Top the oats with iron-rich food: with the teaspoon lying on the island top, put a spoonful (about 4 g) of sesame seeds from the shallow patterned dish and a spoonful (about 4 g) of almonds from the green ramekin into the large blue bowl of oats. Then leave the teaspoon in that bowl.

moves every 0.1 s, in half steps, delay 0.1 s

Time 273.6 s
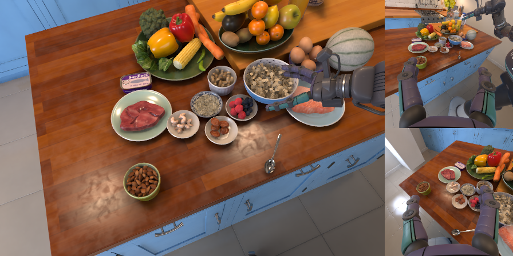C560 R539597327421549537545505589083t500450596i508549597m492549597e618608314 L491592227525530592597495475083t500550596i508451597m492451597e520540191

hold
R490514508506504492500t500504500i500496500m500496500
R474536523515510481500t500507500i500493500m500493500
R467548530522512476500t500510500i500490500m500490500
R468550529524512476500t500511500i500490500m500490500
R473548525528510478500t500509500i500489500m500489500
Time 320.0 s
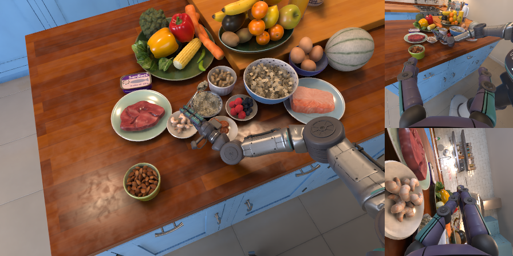C560 R492657353425486565512401494000t500511596i508518604m492516604e574638321 L491617227525530592597495475083t500550596i508451597m492451597e520565191

hold
hold
hold
Rt500531466
hold
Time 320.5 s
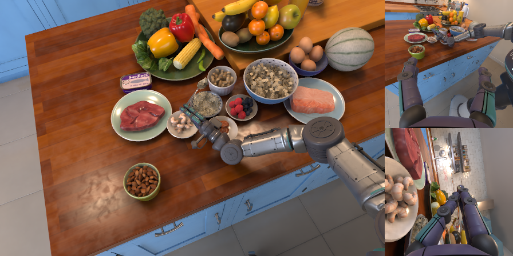C560 R492656354425484565512401490000t500511596i508518604m492516604e574638321 L491617227525530592597495475083t500550596i508451597m492451597e520565191

hold
R532490500501502498500
R562482502502502497500
R575484504504500498500
R575488504504500498500
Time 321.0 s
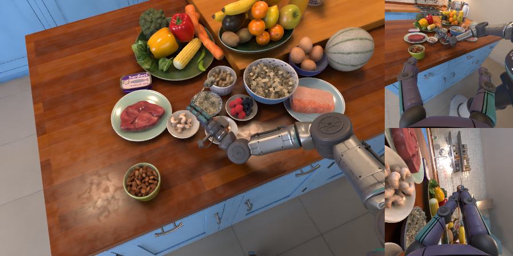C560 R501654354426485565511401489000t500511596i508518604m492516604e584634324 L491617227525530592597495475083t500550596i508451597m492451597e520565191

R574492505504500498500
R574494505505500496500
R575496504505500496500
R575498504504500498500
R575502504504500498500
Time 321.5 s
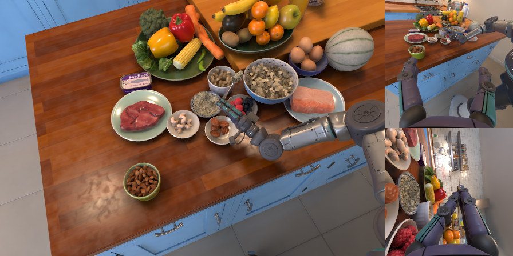C560 R521652355425484564508401485000t500511596i508518604m492516604e599625324 L491617227525530592597495475083t500550596i508451597m492451597e520565191

R573504504
R564502503496502502500
R551498504487500508500
R529494503476500513500
R510490502470500516500
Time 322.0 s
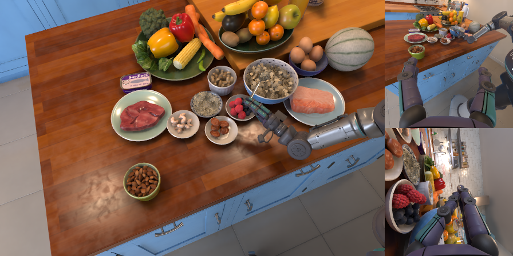C560 R538653356426485565511401491000t500511596i508518604m492516604e608618322 L492617227525530592597495475083t500550596i508451597m492451597e520565191

R505484503467500519500
R505480506467500519500e511478495 Le500498500
R504476508469500520500e511476495
R506476509469500520500
R508474510468500522500
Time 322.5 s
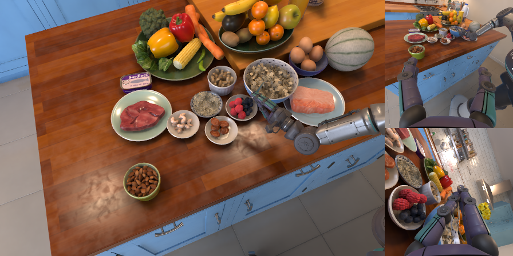C560 R540648358428493569528406521000t500511596i508518604m492516604e612613320 L491617227525530592597495475083t500550596i508451597m492451597e520565191

R508474510468500522500
R508472513468500522500
R511470515471500521500
R515472517471500521500
R513472519468500522500
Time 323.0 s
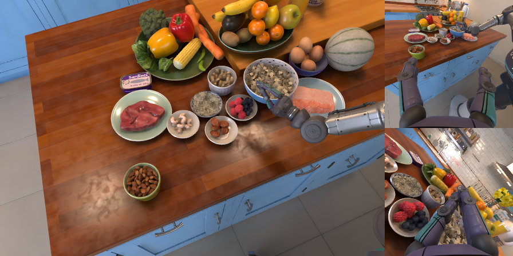C560 R542641362428499570546424546000t500511596i508518604m492516604e617608317 L491617227525530592597495475083t500550596i508451597m492451597e520565191

R512470521468500522500
R515470520471500521500e514482488
R515472520471500521500
R513474519472500519500
R509482511482500512500
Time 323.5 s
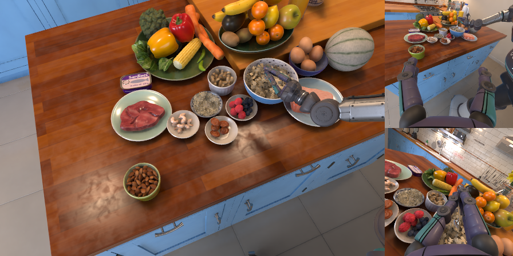C560 R546633367428505569558451565000t500511596i508518604m492516604e621605314 L491617227525530592597495475083t500550596i508451597m492451597e520565191

hold
hold
R498500499500500500500
hold
R500500500
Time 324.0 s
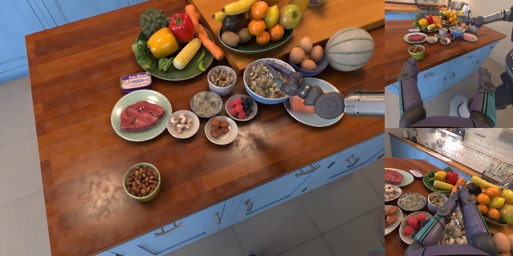C560 R547632368427507568560457568000t500511596i508518604m492516604e621605314 L491617227525530592597495475083t500550596i508451597m492451597e520565191

hold
hold
R495498497501498498500
R469488486505492489500
R441482473508484479500
